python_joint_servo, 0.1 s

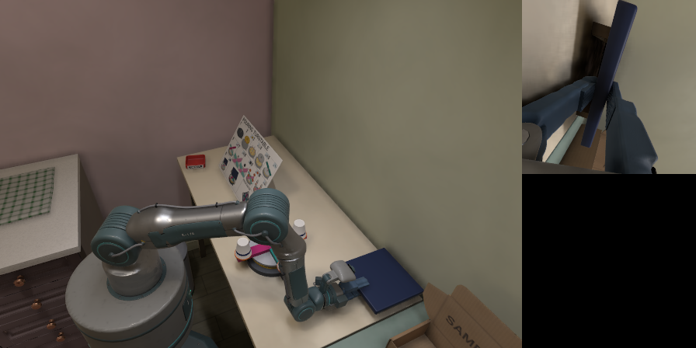R joints 15 68 102 149 73 -85, 748 -68 54, 96 25 -14, 14 4 99, 18. Torso joints 212. Base. Camera 305 -670 1022, 13 78 -61, 99 -16 0
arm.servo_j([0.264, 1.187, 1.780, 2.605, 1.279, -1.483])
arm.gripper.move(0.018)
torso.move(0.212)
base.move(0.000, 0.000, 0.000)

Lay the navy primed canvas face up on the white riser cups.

arm.servo_j([0.266, 1.179, 1.791, 2.608, 1.342, -1.484])
arm.gripper.move(0.000)
